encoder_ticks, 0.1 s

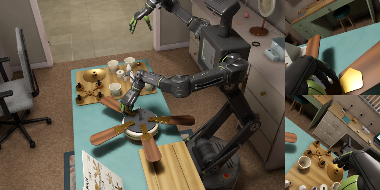R joints 120 65 -78 115 -90 97 -130, 406 -275 432, 0 0 -100, 100 0 0, 96, tips 15 -12 123, 21 106 124, 4 106 125, -13 107 122, -28 104 102. L joints 90 14 -107 81 54 -81 110, 580 67 121, 6 -2 -100, -84 -55 -4, 23, tips 15 -27 124, 23 -66 125, 2 -64 124, -9 -40 59, -21 -37 54. Torso joints 457. Base. Camera 722 1291 1220, -15 -76 -63, -98 22 -4
3409,2782,1163,3352,1020,3149,565,96,15,-12,123,21,106,124,4,106,125,-13,107,122,-28,104,102,3073,2207,827,2969,2658,1131,3300,23,15,-27,124,23,-66,125,2,-64,124,-9,-40,59,-21,-37,54,457,0,0,2048

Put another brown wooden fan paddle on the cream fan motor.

3409,2783,1163,3352,1020,3148,565,96,15,-12,123,21,106,124,4,106,125,-13,107,122,-28,104,102,3072,2204,826,2967,2656,1131,3301,10,15,-32,122,23,-63,125,2,-62,123,-10,-40,58,-21,-39,54,457,0,0,2048
